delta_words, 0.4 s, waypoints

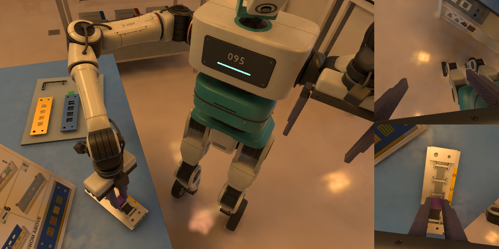R -148 706 334, 0 100 -1, 59 0 81, 24. L 329 430 357, 0 100 0, -86 0 51, 128. Base. Camera 745, 5 74 67, 100 -7 0

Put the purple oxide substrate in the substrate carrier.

R down 6 tipaway 0 close 5 B500500500
